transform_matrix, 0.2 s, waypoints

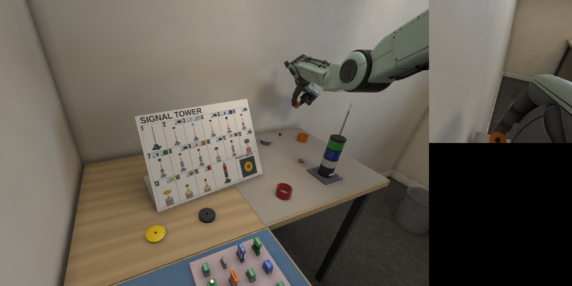R 787 -380 178, 41 -8 -91, -20 -98 0, 7, tips 20 37 149, 21 73 151, 8 54 76, -13 52 68. Base. Camera 68 477 515, 77 -41 -50, -45 -89 4
matrix: 0.890 -0.197 0.412 0.787 -0.180 -0.980 -0.080 -0.380 0.420 -0.003 -0.908 0.178; gripper: 0.007; thumb: 0.020 0.037 0.149; index: 0.021 0.073 0.151; middle: 0.008 0.054 0.076; ring: -0.013 0.052 0.068
base: 0.000 0.000 0.000

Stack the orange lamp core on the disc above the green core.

matrix: 0.889 -0.197 0.413 0.788 -0.180 -0.980 -0.081 -0.380 0.421 -0.002 -0.907 0.179; gripper: 0.000; thumb: 0.021 0.049 0.146; index: 0.023 0.062 0.147
